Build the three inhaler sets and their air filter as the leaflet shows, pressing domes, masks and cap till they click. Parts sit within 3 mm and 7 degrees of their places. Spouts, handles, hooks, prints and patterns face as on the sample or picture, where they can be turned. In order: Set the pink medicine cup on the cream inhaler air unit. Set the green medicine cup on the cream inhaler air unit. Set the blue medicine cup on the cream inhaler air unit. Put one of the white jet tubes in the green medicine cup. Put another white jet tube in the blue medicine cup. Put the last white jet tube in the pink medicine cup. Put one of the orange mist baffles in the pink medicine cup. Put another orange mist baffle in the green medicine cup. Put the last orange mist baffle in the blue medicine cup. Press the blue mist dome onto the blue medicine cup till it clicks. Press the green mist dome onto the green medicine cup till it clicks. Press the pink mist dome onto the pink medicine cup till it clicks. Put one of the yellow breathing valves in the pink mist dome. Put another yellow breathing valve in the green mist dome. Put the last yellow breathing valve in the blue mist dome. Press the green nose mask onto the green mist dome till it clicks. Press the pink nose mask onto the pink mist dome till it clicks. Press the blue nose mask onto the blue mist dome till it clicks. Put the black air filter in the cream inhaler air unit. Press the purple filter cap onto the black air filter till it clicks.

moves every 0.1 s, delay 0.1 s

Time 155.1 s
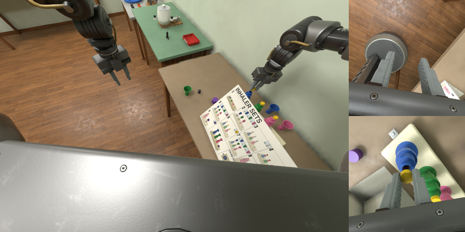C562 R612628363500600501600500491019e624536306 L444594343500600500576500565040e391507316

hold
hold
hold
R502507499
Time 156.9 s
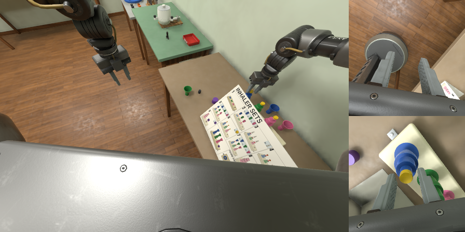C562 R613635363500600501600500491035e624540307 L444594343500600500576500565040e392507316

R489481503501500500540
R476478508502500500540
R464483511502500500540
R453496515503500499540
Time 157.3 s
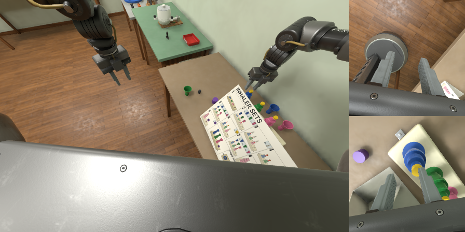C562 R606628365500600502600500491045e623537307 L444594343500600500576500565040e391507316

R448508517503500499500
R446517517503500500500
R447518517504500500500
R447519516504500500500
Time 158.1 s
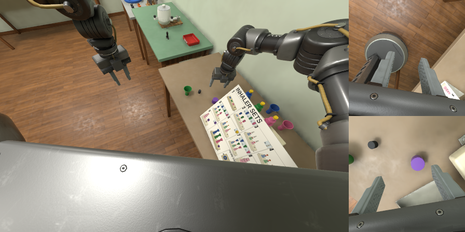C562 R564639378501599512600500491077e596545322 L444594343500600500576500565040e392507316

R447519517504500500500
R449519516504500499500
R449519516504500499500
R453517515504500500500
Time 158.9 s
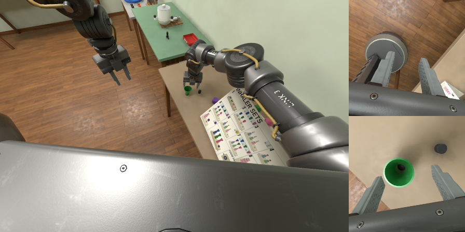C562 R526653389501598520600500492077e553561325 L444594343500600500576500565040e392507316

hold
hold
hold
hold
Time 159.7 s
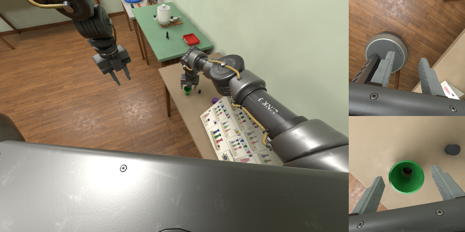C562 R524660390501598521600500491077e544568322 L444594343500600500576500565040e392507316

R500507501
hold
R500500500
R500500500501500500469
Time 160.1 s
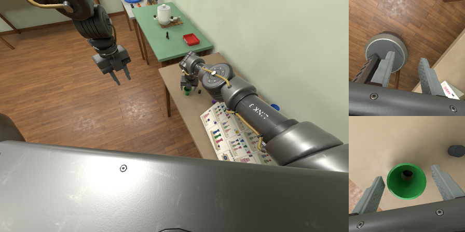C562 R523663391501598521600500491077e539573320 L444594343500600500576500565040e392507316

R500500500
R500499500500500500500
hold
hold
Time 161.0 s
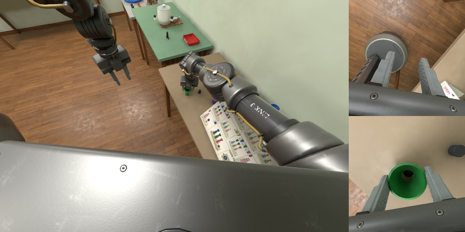C562 R523663391501598521600500492056e540573320 L444594343500600500576500565040e392507316

R525476498
R536477495
R546476493
R550476491
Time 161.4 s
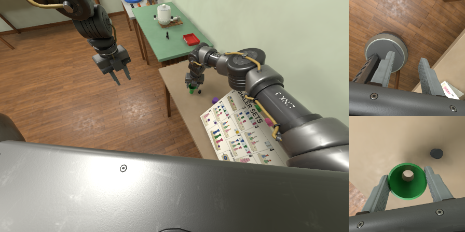C562 R533655390502598522600500491056e559563325 L444594343500600500576500565040e392507316

R551475490
R551475489
R550475487
R550475485
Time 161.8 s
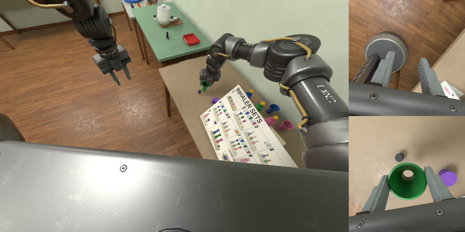C562 R553645386501598522600500492056e585553325 L444594343500600500576500565040e392507316

R550474483e548476483 Le499500500
R549474481
R547474478
R546475475
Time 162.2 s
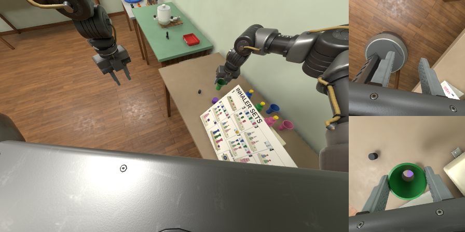C562 R574634380501598522600500492056e605544318 L444594343500600500576500565040e391507316

R545475473
R544475471
R543478468
R543480466
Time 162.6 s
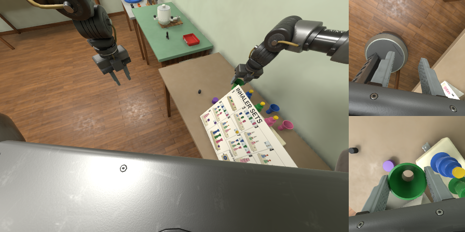C562 R595623368501598522600500492056e628536303 L444594343500600500576500565040e391507316

R542485463
R541489462e534492458
R538493463e530495459
R532497467
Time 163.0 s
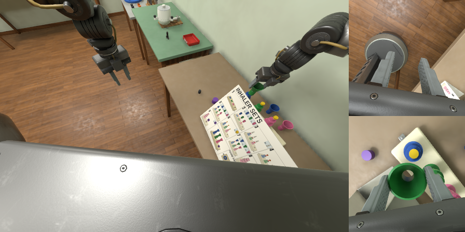C562 R610617354502598522600500491056e640534290 L444594343500600500576500565040e392507316

R525501474
R519504481
R511504489
hold
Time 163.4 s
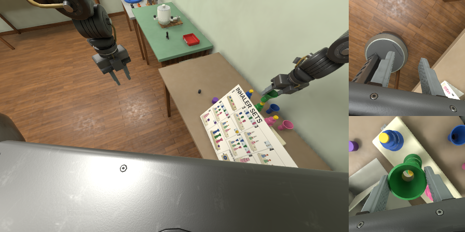C562 R621617343501598521600500492056e648535277 L444594343500600500576500565040e391507316

hold
hold
hold
R500504500
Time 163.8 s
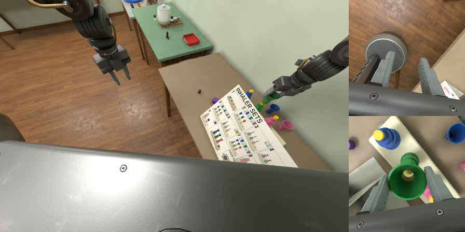C562 R622617342502598521600500492056e649535276 L444594343500600500576500565040e392507316

R500509500
R500512500
R500512500
R500513500
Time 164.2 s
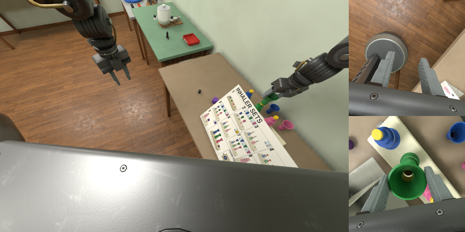C562 R622621342501598521600500491056e649537277 L444594343500600500576500565040e392507316

R499514500
R499512500
R500509500
hold
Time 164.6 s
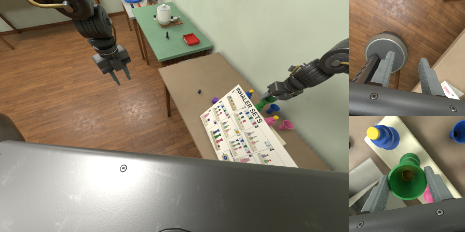C562 R622626342502598521600500492056e649539277 L444594343500600500576500565040e392507316

hold
hold
R500506500
R500511501
R500515500
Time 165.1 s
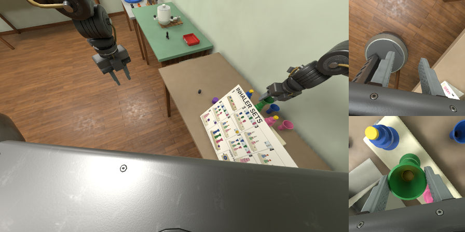C562 R622627343502598521600500491056e649540278 L444594343500600500576500565040e392507316

R501518500
R502518500
R503516500
R503509499
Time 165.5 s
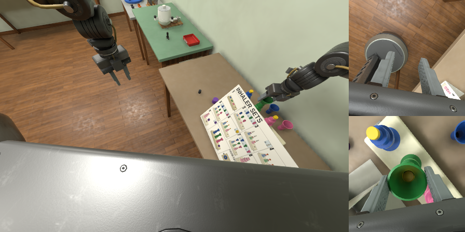C562 R623628344502597523600500491056e650541279 L445594343500600501576499565040e393507317

R502502498
R502496499
R501492499
R500491499
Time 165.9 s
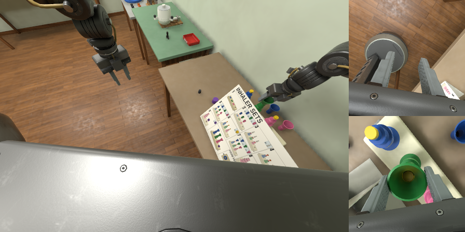C562 R622628342501598521600501492056e649540277 L444594343500600500576500565040e391507316

hold
hold
hold
hold
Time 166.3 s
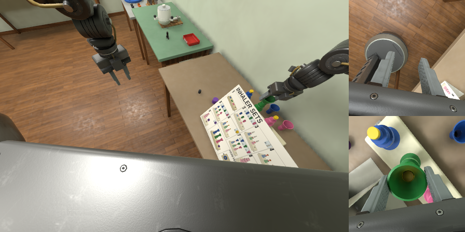C562 R622625342501598522600501491056e649540277 L444594343500600500576500565040e392507316

R501505500
R500508499500500499517
R500507499
hold
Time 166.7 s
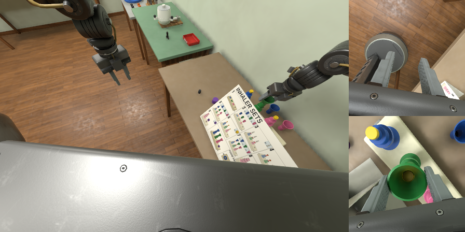C562 R622627342501598521600501492056e649540277 L444594343500600500576500565040e392507316

hold
hold
hold
R500487500
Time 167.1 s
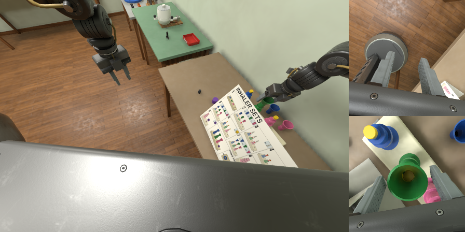C562 R622628342502598521600500492073e649541277 L444594343500600500576500565040e392507316

R503476499500500500505e500486497
R513473494498500500500
R527479487496500500500
R541488481495500501500
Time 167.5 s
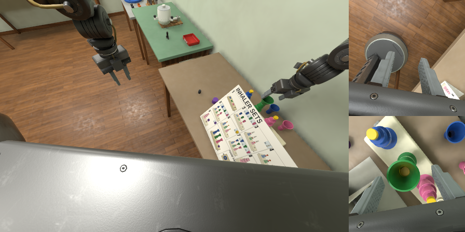C562 R626620341502598520600500492078e650537275 L444594343500600500576500565040e392507316

R549499478494500501500
R548515479494500500500
R542529481494500500500
R536539484495500500500
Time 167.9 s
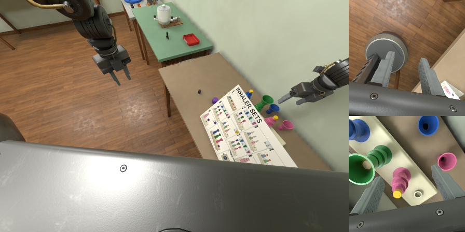C562 R644622333501599512600500492078e653538268 L444594343500600500576500565040e391507317

R533543485496500500500
R533544485496500500500
R534543485496500500500e499514507
R531540486497500500500
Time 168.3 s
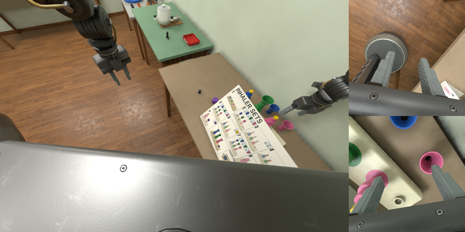C562 R658639326500600505600500492078e654545267 L444594343500600500576500565040e392507316

R528535488497500500500
R521528490
R515521493498500499500
R509512496
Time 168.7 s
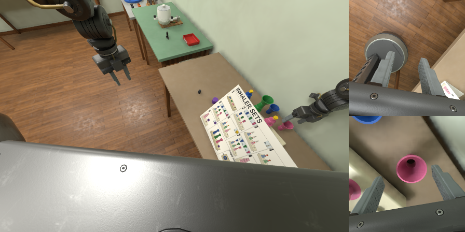C562 R669653322500600501600500492078e652551271 L444594343500600500576500565040e391507316

hold
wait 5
R499499500
hold
hold
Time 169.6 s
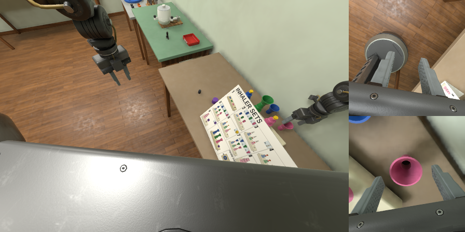C562 R670655321501600500600499492078e652552272 L444594343500600500576500565040e392507316

hold
R499512500
R499522499
R499523499
R500516500
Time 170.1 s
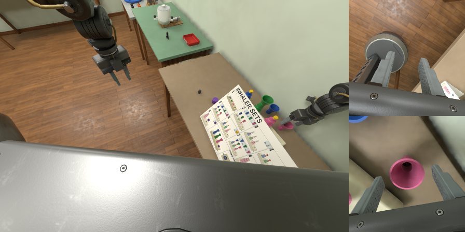C562 R670659321500600500600500492078e651555273 L444594343500600500576500565040e392507316

R500508500
hold
hold
R500499499500500501468
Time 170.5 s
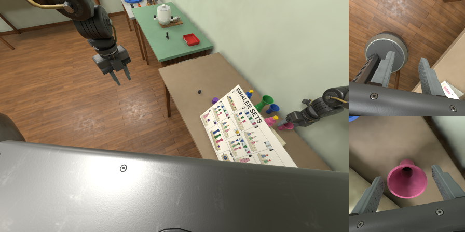C562 R670663321500600500600500492078e650558274 L444594343500600500576500565040e391507316

hold
R500500500500500500500
hold
hold
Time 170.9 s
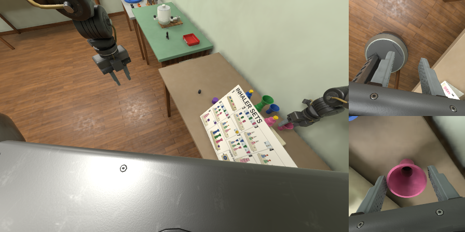C562 R670663321500600500600500492059e650558274 L444594343500600500576500565040e391507316

hold
hold
hold
R497489500
R493477499
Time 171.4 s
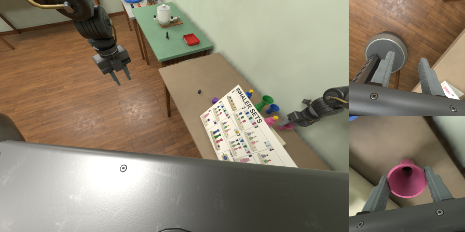C562 R670663321500600500600500492055e650557274 L444594343500600500576500565040e392507316

R484466499
R476462498
R471457499
R468455499
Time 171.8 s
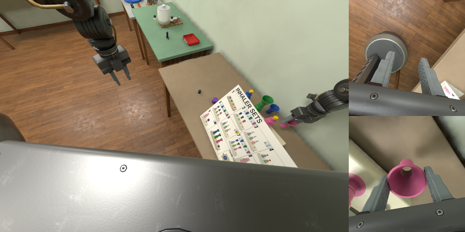C562 R663649321500600501600500492055e653551269 L444594343500600500576500565040e392507316

R467453499e503478490 Le501500500
R467453499
R467453499
R467454499e498479500
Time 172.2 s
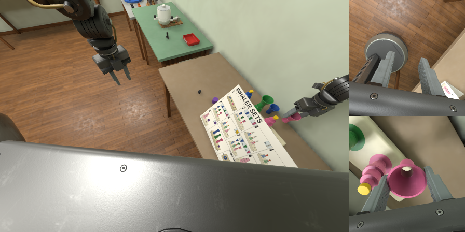C562 R650630320500600501600500492055e655542263 L444594343500600500576500565040e392507316

R466461499e496477504
R467472499e495477506
R470489499e495485508
R476503499
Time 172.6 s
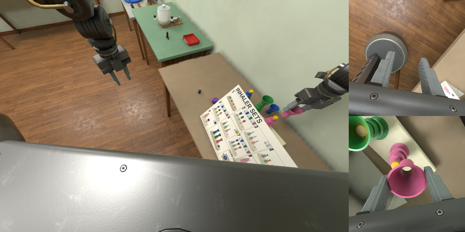C562 R636616320501600501600499492055e655534264 L444595343500600500576500565040e392507316

R486507499
R495504500
hold
hold
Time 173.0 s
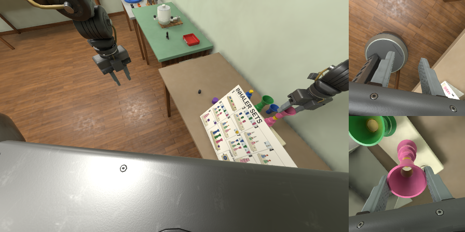C562 R631618319500600500600500492055e653533266 L444595343500600500576500565040e392507316

hold
R500504500
R500509500
R501512500
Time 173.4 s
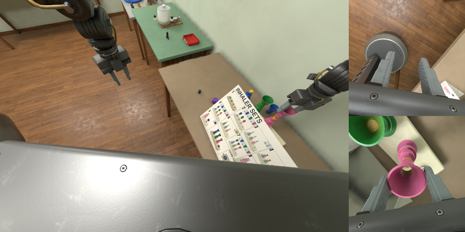C562 R631619319500600500600500492055e654533266 L444595343500600500576500565040e392507316

R501513500
R500513499
R499513499
R500511500
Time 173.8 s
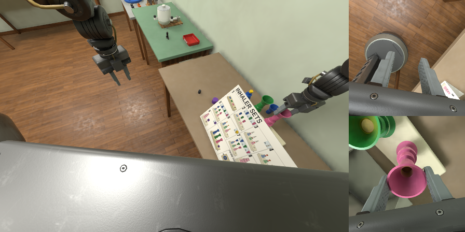C562 R631625319500600500600500492055e653535267 L444595343500600500576500565040e391507316

R500510500
hold
hold
hold
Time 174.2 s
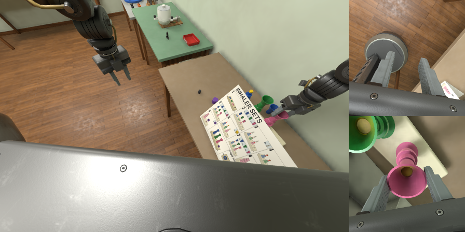C562 R632628319500600500600500492055e653537267 L444595343500600500576500565040e392507316

R500506500
R500511500
R500514500
R501517500
